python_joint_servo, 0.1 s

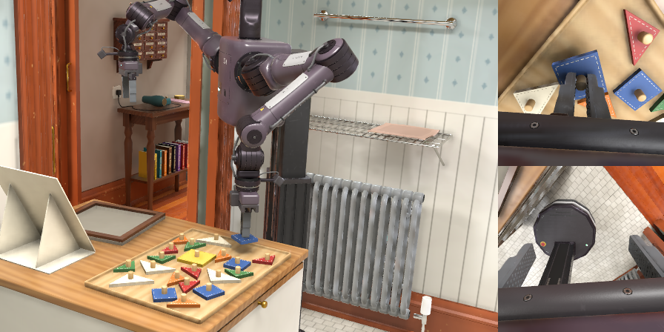R joints -41 142 60 114 -77 38 154, 422 -160 338, -4 3 -100, 10 -99 -4, 110. L joints 56 121 -100 129 -48 -10 88, 167 459 67, 0 0 -100, 9 100 0, 11. Torso joints 785. Base. Camera 631 2052 682, -27 -93 -25, -96 27 5
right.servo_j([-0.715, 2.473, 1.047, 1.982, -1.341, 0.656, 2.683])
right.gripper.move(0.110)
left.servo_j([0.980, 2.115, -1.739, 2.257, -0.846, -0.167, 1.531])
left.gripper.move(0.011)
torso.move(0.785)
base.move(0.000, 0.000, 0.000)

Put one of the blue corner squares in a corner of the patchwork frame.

right.servo_j([-0.717, 2.476, 1.046, 1.978, -1.340, 0.656, 2.683])
left.servo_j([0.988, 2.073, -1.664, 2.274, -0.921, -0.161, 1.576])
left.gripper.move(0.000)
